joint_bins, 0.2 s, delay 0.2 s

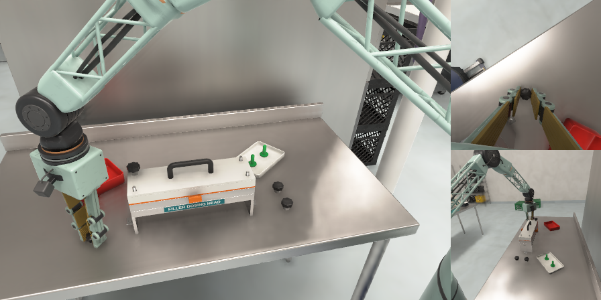R joints 24 49 83 0 48 -73, 854 -367 881, 0 0 -100, 76 -65 1, 30. Torso joints 80. Base. Camera 674 234 1505, -19 -80 -57, -97 23 1

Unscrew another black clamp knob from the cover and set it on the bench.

128 128 127 128 129 128 65 128 128 128 128
